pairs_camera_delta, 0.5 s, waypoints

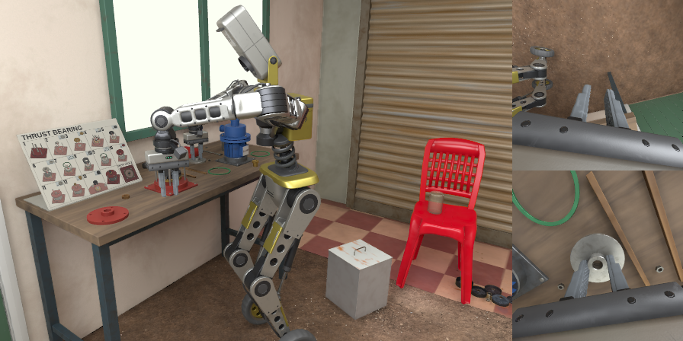R -289 -67 1966, 0 95 31, -82 18 -54, 29. L -246 59 1149, 0 95 31, -91 13 -39, 24. Base. Camera 591, 0 -95 -31

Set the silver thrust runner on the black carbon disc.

R: position x=-37 y=-64 z=-175 rotation rx=-0.4 ry=-2.0 rz=-0.3 grip=-12 | L: position x=+0 y=+1 z=+0 | base forward=+0 left=+0 turn_left=+0.0
